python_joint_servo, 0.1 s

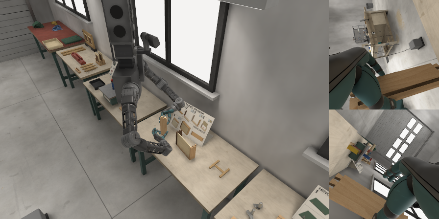R joints 7 68 -56 95 -28 83 -41, 253 -210 1053, 26 96 1, -96 26 1, 94, tips 15 -7 124, 24 101 126, 6 101 126, -10 40 66. L joints 37 12 -66 89 104 -85 -153, 276 -148 1096, -22 -83 -51, 97 -26 0, 35, tips 16 -12 125, 15 -79 125, 6 -44 63, -10 -42 56. Torso joints 581. Base. Camera 334 -1450 2326, -3 77 -64, 100 2 -2
right.servo_j([0.116, 1.181, -0.975, 1.663, -0.497, 1.444, -0.721])
right.gripper.move(0.094)
right.move_thumb(0.015, -0.007, 0.124)
right.move_index(0.024, 0.101, 0.126)
right.move_middle(0.006, 0.101, 0.126)
right.move_ring(-0.010, 0.040, 0.066)
left.servo_j([0.648, 0.205, -1.159, 1.557, 1.808, -1.484, -2.667])
left.gripper.move(0.035)
left.move_thumb(0.016, -0.012, 0.125)
left.move_index(0.015, -0.079, 0.125)
left.move_middle(0.006, -0.044, 0.063)
left.move_ring(-0.010, -0.042, 0.056)
torso.move(0.581)
base.move(0.000, 0.000, 0.000)

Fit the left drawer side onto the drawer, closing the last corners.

right.servo_j([0.124, 1.178, -0.977, 1.665, -0.506, 1.450, -0.706])
right.gripper.move(0.093)
right.move_index(0.024, 0.102, 0.125)
left.gripper.move(0.020)
left.move_thumb(0.016, -0.026, 0.123)
left.move_index(0.016, -0.066, 0.124)
left.move_middle(0.006, -0.045, 0.063)
